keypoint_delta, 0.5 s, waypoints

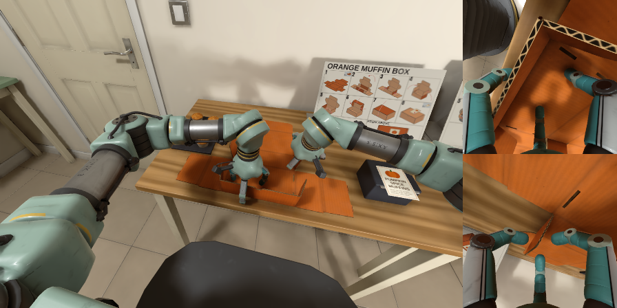R 240 468 474, 11 87 48, -96 -3 27, 40, tips 0 -28 133, 24 14 133, -24 14 133. L 47 506 373, 2 100 2, -73 0 68, 91, tips 0 53 146, 45 -27 146, -47 -27 147. Base. Head 14 44. Camera 523, 0 69 72, 100 0 0

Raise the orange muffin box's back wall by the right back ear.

R496510494514488512506491514t500500500i500500500m500500500 L500514502493501498501500490t500503501i500501500m496496502
